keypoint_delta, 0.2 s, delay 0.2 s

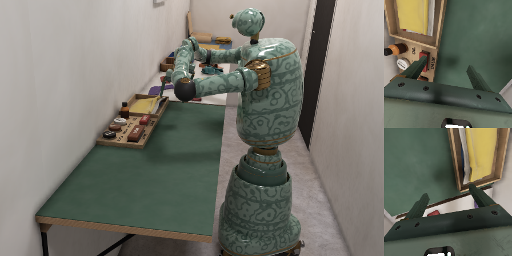R -37 534 2012, -23 97 2, -97 -23 10, 97. L -62 538 1767, -22 98 3, 97 22 -11, 98. Base. Camera 674, 2 36 93, 100 -6 0

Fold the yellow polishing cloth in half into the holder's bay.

R533493502563484494532531498 L527496455564482492534530494 B500500500
